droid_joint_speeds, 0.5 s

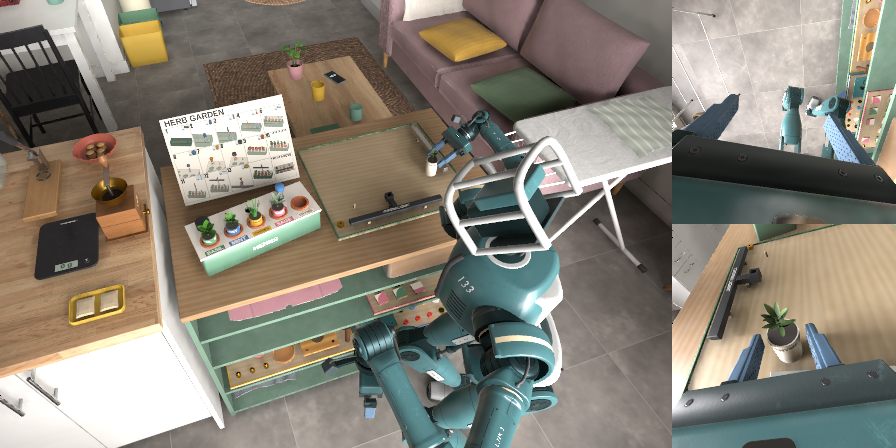R joints 111 142 -94 72 -48 98 -91, 80 -639 73, 77 41 -50, 47 -88 0, 54. L joints 114 64 -88 124 -68 103 -117, 340 250 178, 0 0 -100, 0 -100 0, 110. Torso joints 274. Base. Camera 384 665 1174, 3 -66 -75, -100 -3 -2

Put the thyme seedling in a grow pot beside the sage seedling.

[0.01, 0.02, -0.03, 0.07, -0.02, -0.05, 0.01, 0.54, 0.00, 0.00, 0.00, 0.00, 0.00, 0.00, 0.00, 0.00, 0.000, 0.000, 0.000, 0.000]
